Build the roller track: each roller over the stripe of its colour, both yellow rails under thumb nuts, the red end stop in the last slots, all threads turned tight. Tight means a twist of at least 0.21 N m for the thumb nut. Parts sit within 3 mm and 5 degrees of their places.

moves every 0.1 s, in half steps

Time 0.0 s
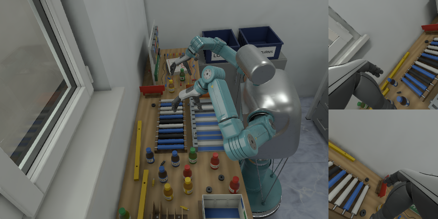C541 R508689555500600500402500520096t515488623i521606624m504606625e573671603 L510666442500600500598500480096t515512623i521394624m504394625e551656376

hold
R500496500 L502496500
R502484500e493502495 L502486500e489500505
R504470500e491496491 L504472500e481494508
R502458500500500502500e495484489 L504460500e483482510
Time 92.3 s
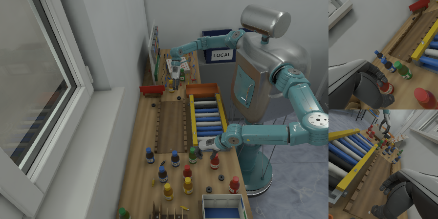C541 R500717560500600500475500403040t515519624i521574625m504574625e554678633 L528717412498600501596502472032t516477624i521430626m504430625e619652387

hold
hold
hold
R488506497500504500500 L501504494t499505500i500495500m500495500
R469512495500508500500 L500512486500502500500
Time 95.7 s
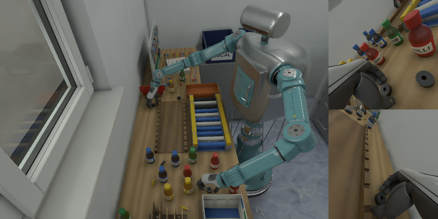C541 R456750555500600500437500423040t515519624i521574625m504574625e536687593 L530750389500600500591500458042t515482624i521425626m504425625e610664389

hold
Rt500504500i500496500m500495500 Lt500495500i500506500m500505500
Rt500504500i500496500m500495500 Lt500496500i500506500m500505500
Rm500495500 Lt500496500i500506500m500505500
Rt499503500i500496500m500495500 Lt500496500i500506500m500505500
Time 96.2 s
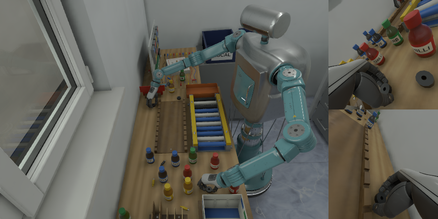C541 R456750555500600500437500423028t516524624i521569625m504567625e536687593 L530750389500600500591500458027t515475624i521434626m504432625e610664389

Rt499504500i500496500m500495500 Lt500495500i500507500m500505500
Rt500499500i500496500m499500500 Lt500499500i500502499m500501500
Ri500496500m500501500 Lt500494498i500504498
Rt500504499i500499500m500498499 Lt501488497i499506498m500502499
Rt501511498i500498499m500496499 Lt501485496i499509497m500504498
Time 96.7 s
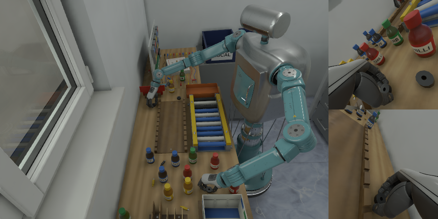C541 R456750555500600500437500423026t515524624i521564625m504565626e536687593 L530750389500600500591500458022t515473624i521437625m504435625e610664389

Rt501510498
R500492500t500507499 L500492500i500510497m500505498
R498480500t500507499i500496499 L500474500
R498456500t500508498i499495498m501496498 L498448504500502500500
R500430502502496500500i499495499e495472531 L497418510500504500500
